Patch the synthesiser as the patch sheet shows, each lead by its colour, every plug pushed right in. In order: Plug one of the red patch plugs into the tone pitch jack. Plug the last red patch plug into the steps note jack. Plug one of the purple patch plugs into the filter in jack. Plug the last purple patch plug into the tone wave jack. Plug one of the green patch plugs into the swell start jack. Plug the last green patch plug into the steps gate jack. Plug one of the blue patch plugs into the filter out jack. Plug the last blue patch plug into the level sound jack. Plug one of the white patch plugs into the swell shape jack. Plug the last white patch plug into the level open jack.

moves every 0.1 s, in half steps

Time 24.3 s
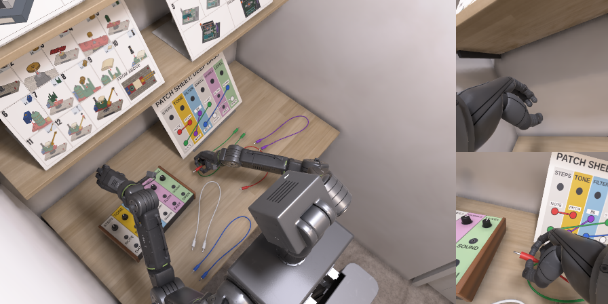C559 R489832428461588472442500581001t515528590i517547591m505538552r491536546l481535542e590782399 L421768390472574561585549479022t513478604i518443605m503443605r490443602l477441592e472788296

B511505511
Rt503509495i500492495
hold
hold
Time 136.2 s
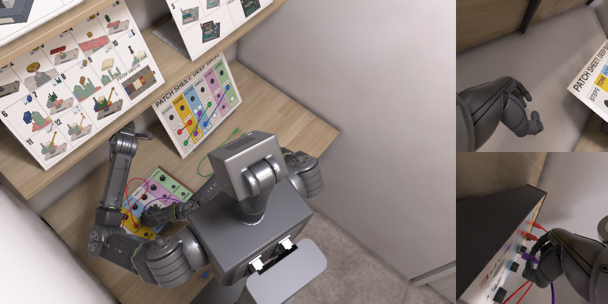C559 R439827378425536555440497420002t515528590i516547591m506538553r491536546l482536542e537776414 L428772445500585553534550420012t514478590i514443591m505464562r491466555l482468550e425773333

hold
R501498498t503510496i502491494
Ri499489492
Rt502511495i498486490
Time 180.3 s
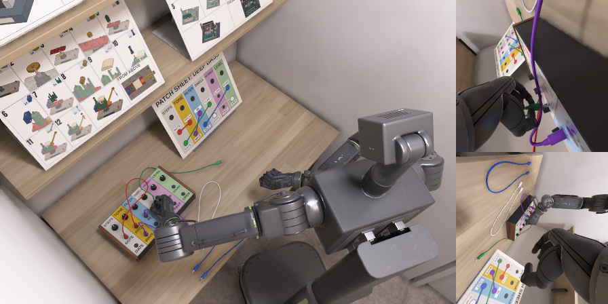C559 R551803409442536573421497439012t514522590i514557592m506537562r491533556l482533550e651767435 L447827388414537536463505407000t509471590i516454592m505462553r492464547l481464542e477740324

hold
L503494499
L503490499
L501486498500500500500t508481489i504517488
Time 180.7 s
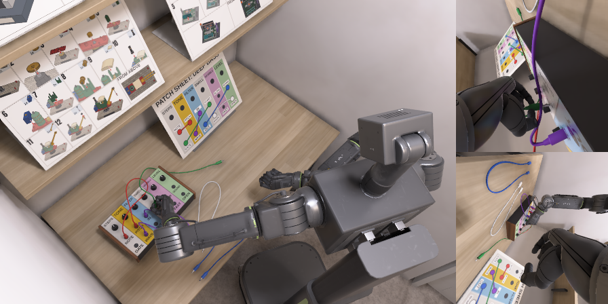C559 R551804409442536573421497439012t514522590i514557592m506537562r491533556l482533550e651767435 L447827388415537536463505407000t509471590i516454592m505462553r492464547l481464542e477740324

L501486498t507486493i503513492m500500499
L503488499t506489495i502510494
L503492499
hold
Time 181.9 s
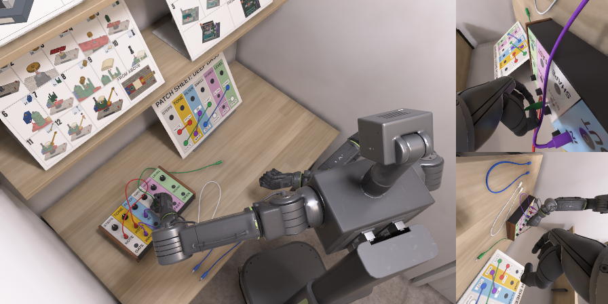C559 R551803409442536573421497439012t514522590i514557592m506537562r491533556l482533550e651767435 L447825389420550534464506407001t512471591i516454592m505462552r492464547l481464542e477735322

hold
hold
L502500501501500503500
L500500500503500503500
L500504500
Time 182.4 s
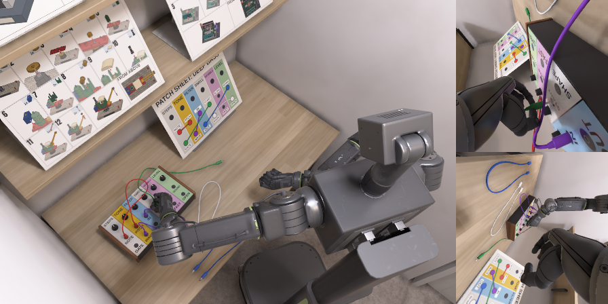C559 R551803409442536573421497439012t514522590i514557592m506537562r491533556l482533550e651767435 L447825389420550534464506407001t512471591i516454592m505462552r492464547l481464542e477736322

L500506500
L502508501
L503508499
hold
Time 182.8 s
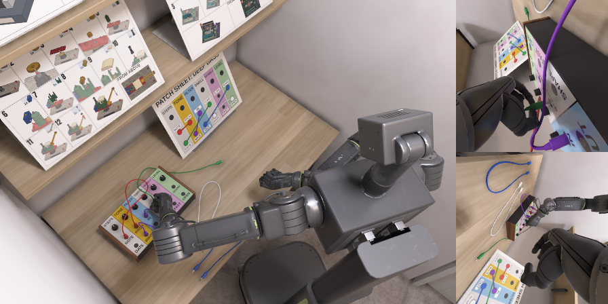C559 R551803409442536573421497439012t514522590i514557592m506537562r491533556l482533550e651767435 L447827389420549534464507407001t511471591i516454592m505462552r492464547l481464542e477737323

Lt505486493i502512492m500500501
Lt505485492i502514491
Lt506483490i503516489
Lt506481489i504517488
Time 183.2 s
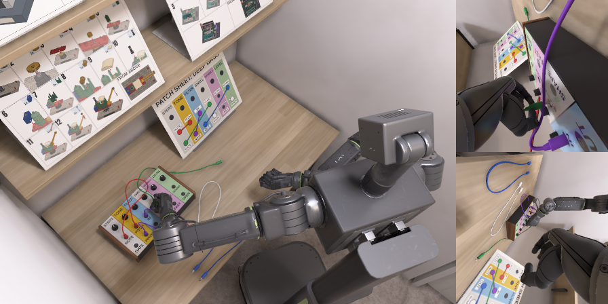C559 R551804409442536573421497439012t514522590i514557592m506537562r491533556l482533550e651767435 L447827389420549534464507407001t511471590i515454592m505462553r492464547l481464542e477737323

Lt506479487i504519485
Lt507478487i505520485
hold
hold
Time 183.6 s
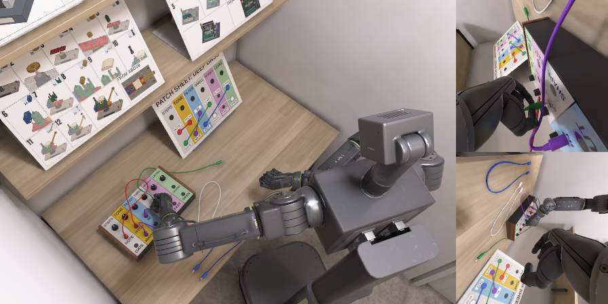C559 R551804409442536573421497439012t514522590i514557592m506537562r491533556l482533550e651767435 L447827389420549534464506407000t510471590i516454592m505462553r492464547l481464542e477737323

L500500500
hold
L501500498
L504500495
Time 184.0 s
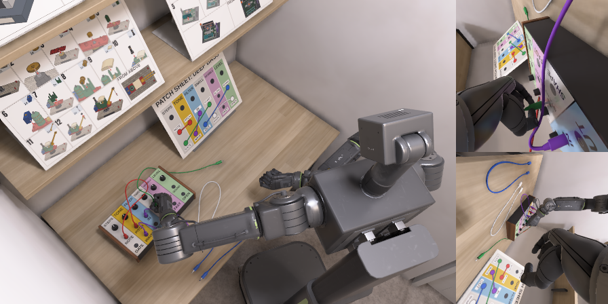C559 R551803409442536573421497439012t514522590i514557592m506537562r491533556l482533550e651767435 L446827389420549534464506407000t510470590i515454592m505462553r492464547l481464542e477737323

L506500496
L507500499
L504502500
L503502499
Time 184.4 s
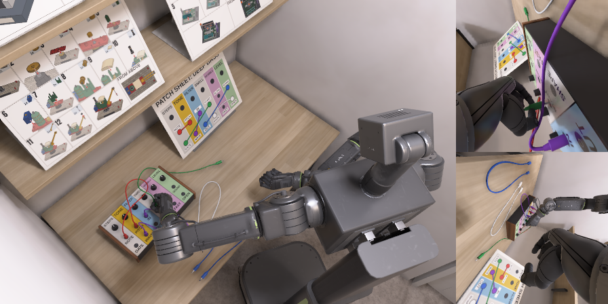C559 R551803409442536573421497439012t514522590i514557592m506537562r491533556l482533550e651767435 L447827389420549534464507407000t510470591i515454592m505462553r492464547l481464542e477737323

hold
hold
hold
L503494499
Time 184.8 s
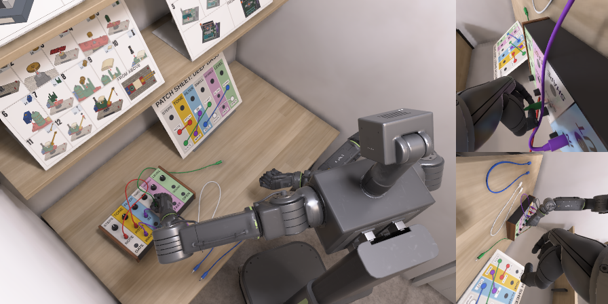C559 R551804409442536573421497439012t514522590i514557592m506537562r491533556l482533550e651767435 L447827389420549534464507407000t510470591i515454592m505462553r492464547l481464542e477737323

L503490499
L503488497
L504490495t506482490i504516489
L505496493t505487493i502512492m500500499
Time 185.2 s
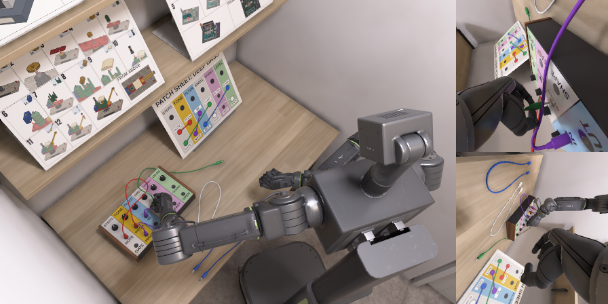C559 R550803409442536573421497439012t514522590i514557592m506537562r491533556l482533550e651767435 L447826389420549534464507407000t511471591i515454592m505462553r492464547l481464542e477736322

L504502495t505489495i502511494
L503508497
L503510499
hold
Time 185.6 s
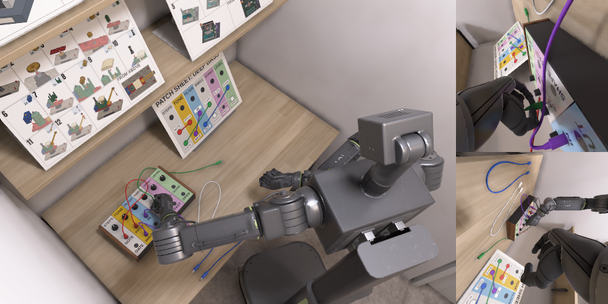C559 R551803409442536573421497439012t514522590i514557592m506537562r491533556l482533550e651767435 L447827389420549534464507407001t511471591i517454593m505462552r492464547l481464542e477737322

L503504497t504487493i501512492m500500501
Lt505485492i501514491
Lt506483490i502515489
Lt506482489i503517487
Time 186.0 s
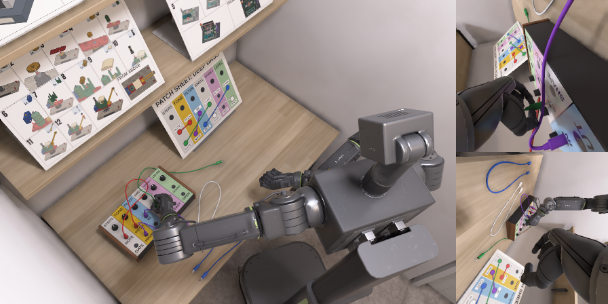C559 R551804409442536573421497439012t514522590i514557592m506537562r491533556l482533550e651767435 L447827389420549534464507407000t510471591i516454593m505462553r492464547l481464542e477737323

Lt507480488i504519486
Lt507478486i504520484
hold
hold
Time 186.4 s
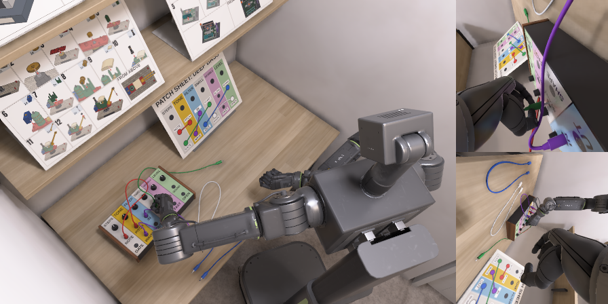C559 R551804409442536573421497439012t514522590i514557592m506537562r491533556l482533550e651767435 L447827389420549534464507407000t510470590i516454592m505462553r492464547l481464542e477737323

L500500496
L499500493
L499500491
L502500490
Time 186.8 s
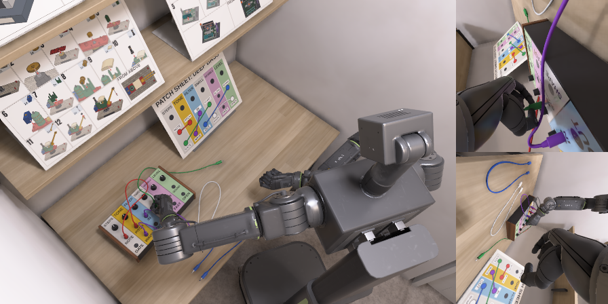C559 R551803409442536573421497439012t514522590i514557592m506537562r491533556l482533550e651767435 L447827388420549534464507407000t510470590i516454592m505462553r492464547l481464542e477737322

L505500493
hold
L503500499
hold
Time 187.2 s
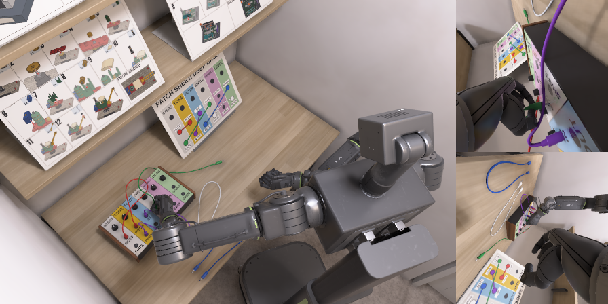C559 R551803409442536573421497439012t514522590i514557592m506537562r491533556l482533550e651767435 L447827388420549534464506407000t509470590i516454592m505462553r492464547l481464542e477737322

L500500500
hold
hold
hold
hold
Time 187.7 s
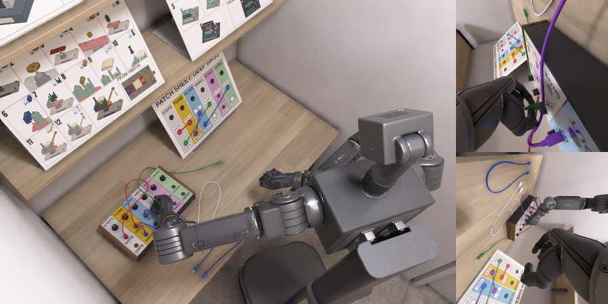C559 R551803409442536573421497439012t514522590i514557592m506537562r491533556l482533550e651767435 L447827388420549534464506407000t509470590i516454592m505462553r492464547l481464542e477737322

L501500498
L499502497
L500504496
L498506495
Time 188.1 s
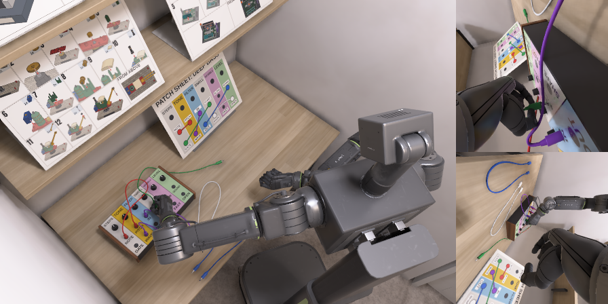C559 R551803409442536573421497439012t514522590i514557592m506537562r491533556l482533550e651767435 L447827388420549534464507407000t509470590i516453592m505462553r492464547l481464542e477737322

L499508493
L498512490
L498512490
L497514492
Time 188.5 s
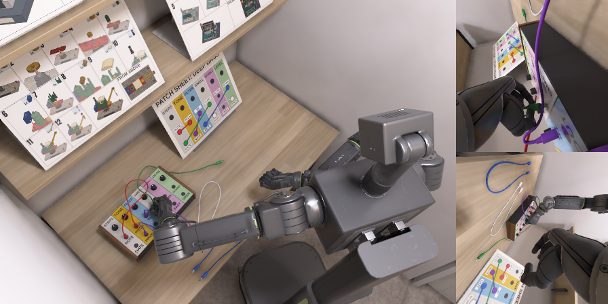C559 R551804409442536573421497439012t514522590i514557592m506537562r491533556l482533550e651767435 L446829386420549534464507407000t507469589i516454592m505462553r492464547l481464542e477738323

L498516495
L500516496
L502516496
L502514496
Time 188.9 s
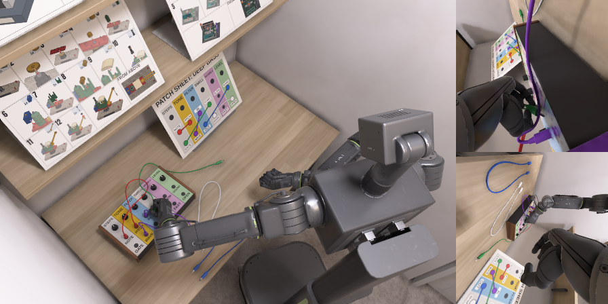C559 R551803409442536573421497439012t514522590i514557592m506537562r491533556l482533550e651767435 L446832386420549534464506407000t503468588i517457591m505462553r492464547l481464542e477740324

L503514499
Lt515481490i504517487
Lt514485494i502513491m500500499
Lt514487496i502510493
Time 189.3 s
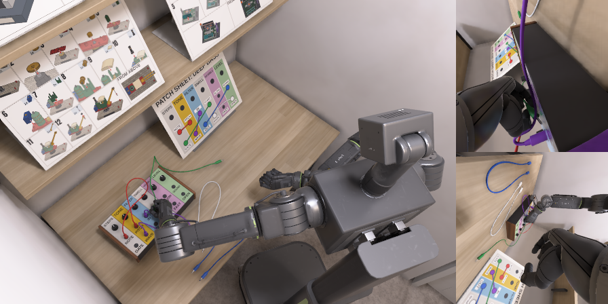C559 R551803409442536573421497439012t514522590i514557592m506537562r491533556l482533550e651767435 L446833386420549534464506407000t501467588i517459591m505462552r492464547l481464542e477741325

Lt515484493i503512490
Lt515482491i503514488
Lt516480489i504516486m500500501
L501498498t516479488i504517485
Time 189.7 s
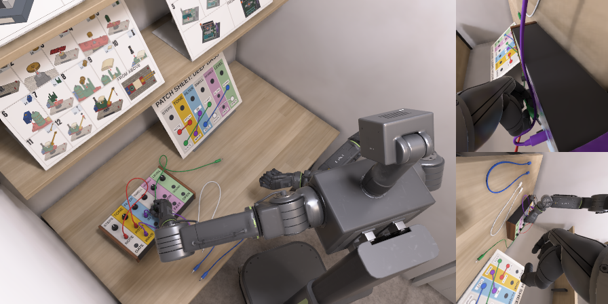C559 R551804409442536573421497439012t514522590i514557592m506537562r491533556l482533550e651767435 L446833386420549534464506407000t501466588i517460591m505462552r492464547l481464542e477741325

hold
Lt517479488
hold
L503498499t516483490i501505496
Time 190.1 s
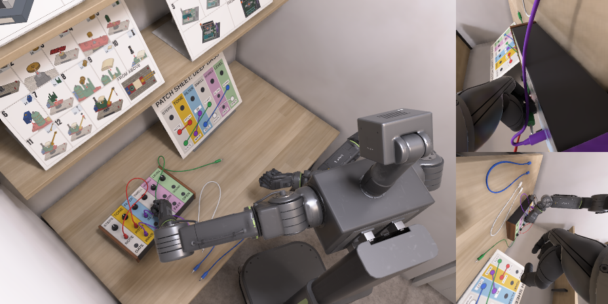C559 R550804409442536573421497439012t514522590i514557592m506537562r491533556l482533550e651767435 L446833386420549534464507407000t504457585i520473581m505462553r492464547l481464542e477741324

hold
Lt512488493i500501501
L502498501t509496498i498492505m500500502r500501501l501501502
L502500501t507510503i496481508m500502506r500502505l501502506
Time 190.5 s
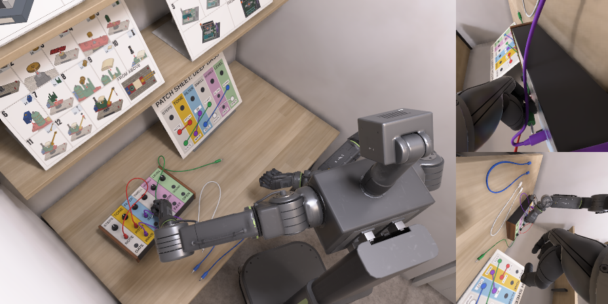C559 R551803409442536573421497439012t514522590i514557592m506537562r491533556l482533550e651767435 L446833386420549534464506407000t504456586i519472582m505462554r492464547l482465543e477741325

Lt508520506i495473510m500501506r500503507l501502506
Lt510524506i495472510r500501507l500501505
Lt513521504i496475507m500500502l500501503
Lt511516501i499489501m500500502r500500502
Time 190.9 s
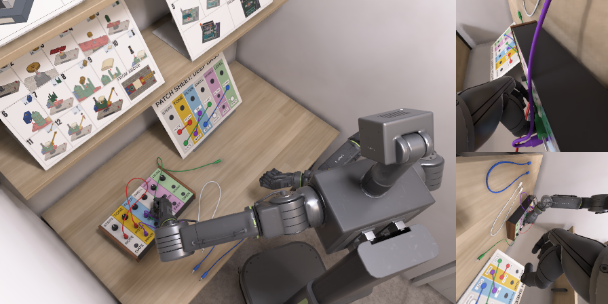C559 R551803409442536573421497439012t514522590i514557592m506537562r491533556l482533550e651767435 L446833386420549534464506407013t510479591i514443592m505464559r492466555l482467550e477741325

Lt512511500i500497500m500500503r500500501
L503500499i500502500
L504500500t507502500
L506498501t506500500
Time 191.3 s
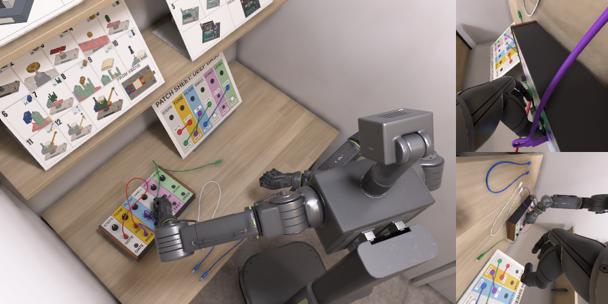C559 R551804409442536573421497439012t514522590i514557592m506537562r491533556l482533550e651767435 L446833386420549534464506407019t515485590i514443592m505464562r492466555l482467550e477741325

Lt506499500
L506498501t505497499
Lt504496499
L506498501t503496499
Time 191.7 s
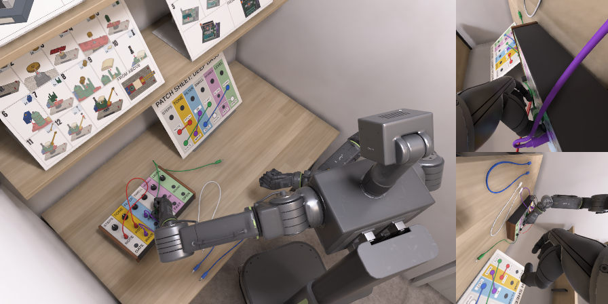C559 R551803409442536573421497439012t514522590i514557592m506537562r491533556l482533550e651767435 L446832386420549534464506407016t517481589i514443592m505463562r492466555l482467550e477741324

L512496498t502496500
L518494494
L525488491
L532478486t500500501
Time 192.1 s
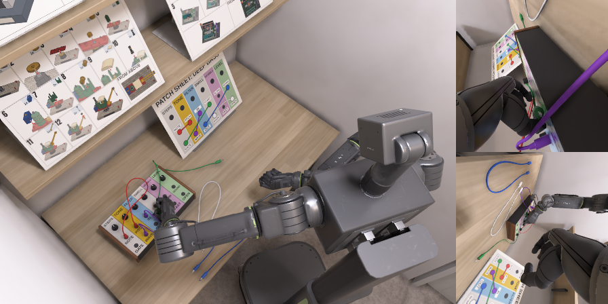C559 R550804409442536573421497439012t514522590i514557592m506537562r491533556l482533550e651767435 L449831386420549534464506407012t518478589i514443592m505464562r492466555l482467550e477740324

L539458484t497500501
L545436482t496500501
L549412482
L549404482
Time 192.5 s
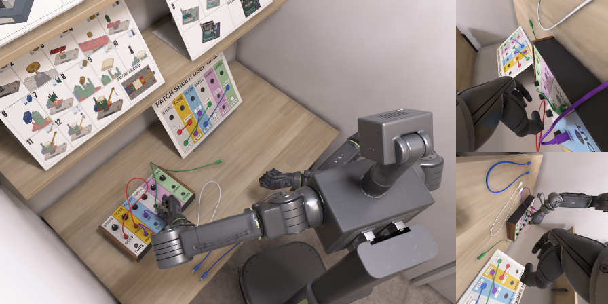C559 R551803409442536573421497439012t514522590i514557592m506537562r491533556l482533550e651767435 L456821383420549534465506407012t515478590i514443592m505464562r492466555l482467550e477732318

L542412483
L531434489501502503500
L518460494
hold
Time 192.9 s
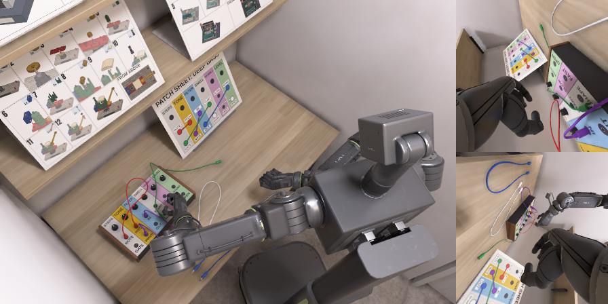C559 R551803409442536573421497439012t514522590i514557592m506537562r491533556l482533550e651767435 L461811381420549534464506407012t514478590i514443592m505464562r492466555l482467550e479723313

hold
hold
hold
hold
L501496498497500492500
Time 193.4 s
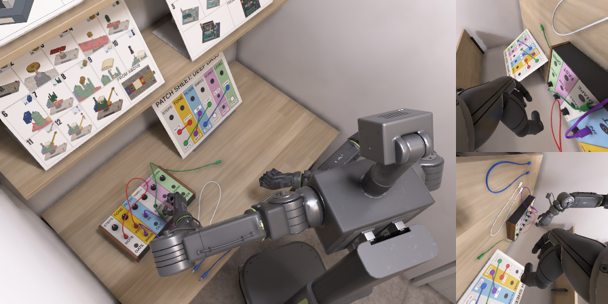C559 R551803409442536573421497439012t514522590i514557592m506537562r491533556l482533550e651767435 L461811381420549534464506407012t514478590i514443592m505464562r492466555l482467550e479722312

L497492501492498483500
L491486505484498467500
L488482508477496453500
L485478509471496440500
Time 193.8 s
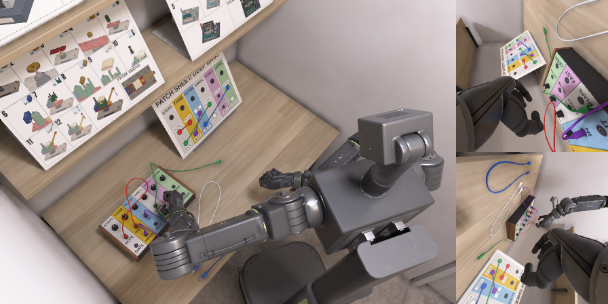C559 R551803409442536573421497439012t514522590i514557592m506537562r491533556l482533550e651767435 L459810382430566528466504406012t514478590i514443592m505464562r492466555l482467550e480718310

L485478511468494432500
L486480513469494426500
L489488515470496424500
L493498517473498421500
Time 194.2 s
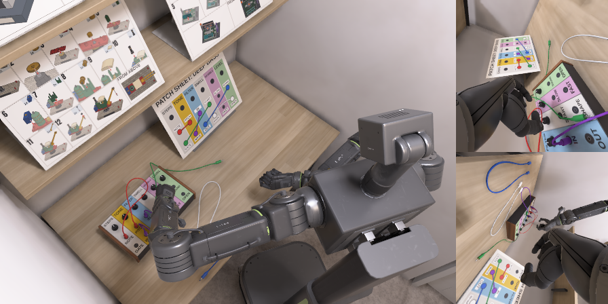C559 R551803409442536573421497439012t514522590i514557592m506537562r491533556l482533550e651767435 L457808384463592512470500405012t514478590i514443592m505463562r492466555l482467550e481713309

L497508518473500421500
L497514518476502420500
L499518517475502422500
L499524517476502424500
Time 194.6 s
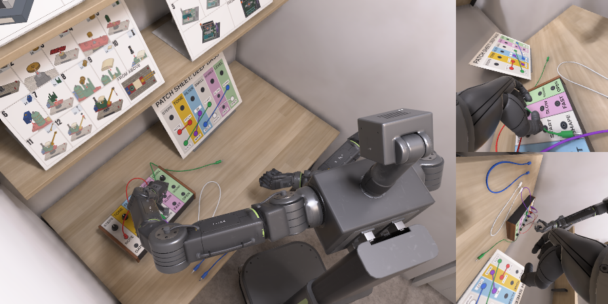C559 R550803409442536573421497439012t514522590i514557592m506537562r491533556l482533550e651767435 L457811386501600500470500405012t514478590i514443592m505463562r492466555l482467550e478722315

L501530513477502431500
L502540510482502445500
L504550506486502461500
L504558502492502477500
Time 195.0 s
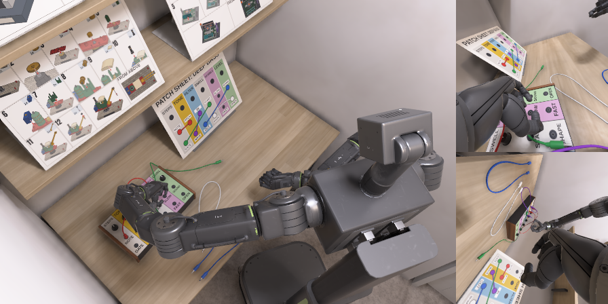C559 R550804409442536573421497439012t514522590i514557592m506537562r491533556l482533550e651767435 L458817388535593489469500405012t514478590i514443592m505463562r492466555l482467550e476736327

L504562500
L503556499
L503544499
L503528499
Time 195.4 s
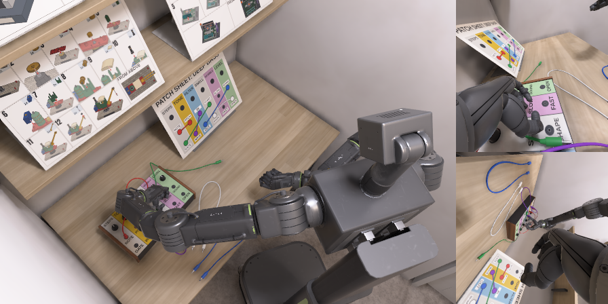C559 R551804409442536573421497439012t514522590i514557592m506537562r491533556l482533550e651767435 L458827388540591487468501405012t514478590i514443592m505463562r492466555l482467550e477745334

hold
hold
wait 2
L501500492
L499500487499498502500
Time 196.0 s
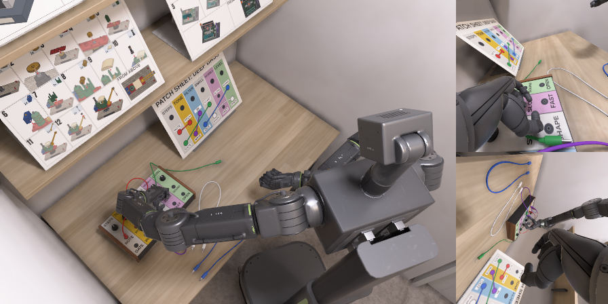C559 R551804409442536573421497439012t514522590i514557592m506537562r491533556l482533550e651767435 L458829388539591487468500405012t514478590i514443592m505463562r492466555l482467550e478746335

L497500477
L494500469
L492502462500498500500
L491502459499496502500
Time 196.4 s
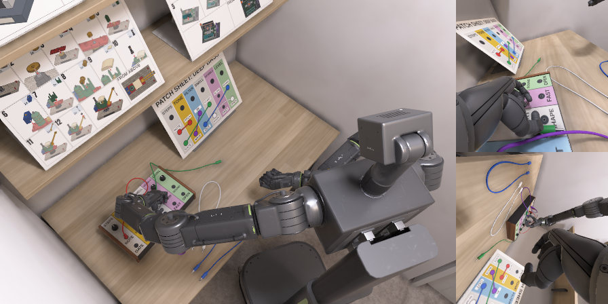C559 R551803409442536573421497439012t514522590i514557592m506537562r491533556l482533550e651767435 L457829384539591487469500405012t514478590i514443592m505463562r492466555l482467550e478746333

L491504461
L493506465
L495508472
L496512479
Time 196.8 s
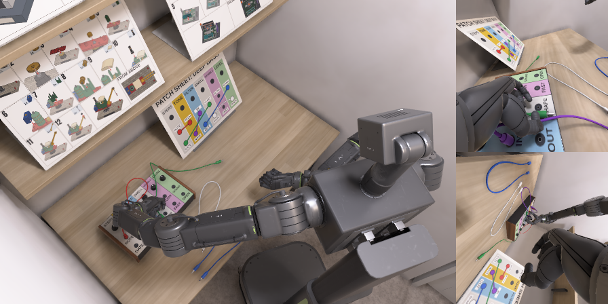C559 R551803409442536573421497439012t514522590i514557592m506537562r491533556l482533550e651767435 L456830378538592488471500404012t514478590i514443592m505463562r492466555l482467550e478745330

L499516487
L502518494
L503516499
L502512501
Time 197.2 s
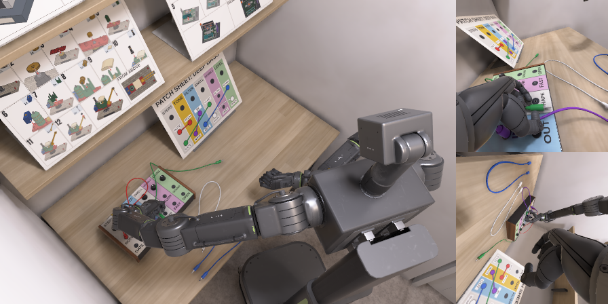C559 R551804409442536573421497439012t514522590i514557592m506537562r491533556l482533550e651767435 L455833377538591488471499404012t514478590i514443592m505463562r492466555l482467550e478748332

L503508499
hold
hold
hold
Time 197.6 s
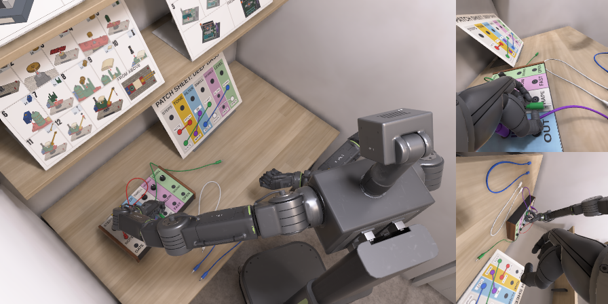C559 R551803409442536573421497439012t514522590i514557592m506537562r491533556l482533550e651767435 L455834377538592488471499404012t514478590i514443592m505463562r492466555l482467550e479749332

Lt500501501
Lt500499501i500502500
Lt500496501i500505500
L505500498
